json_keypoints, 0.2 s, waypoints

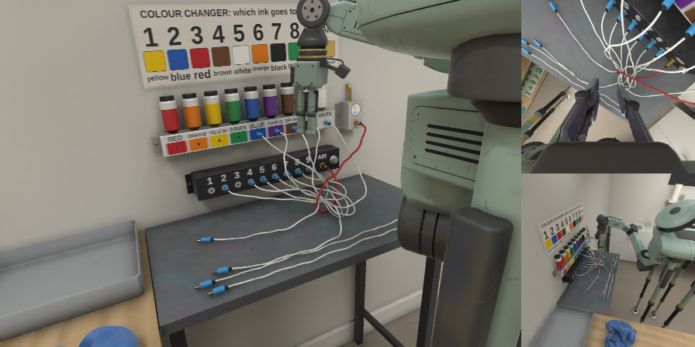R 628 -33 270, 7 4 -100, 60 -80 1, 30. Base. Camera -10 360 416, 88 -35 -33, -40 -91 -8
{"arm": {"points": [620.1, -37.5, 389.2, 613.4, -12.8, 269.4, 643.5, -52.5, 269.9]}, "base": [0.0, 0.0, 0.000]}

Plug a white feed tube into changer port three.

{"arm": {"points": [601.0, 15.2, 389.1, 591.3, 41.3, 269.8, 625.7, 5.3, 269.5]}}
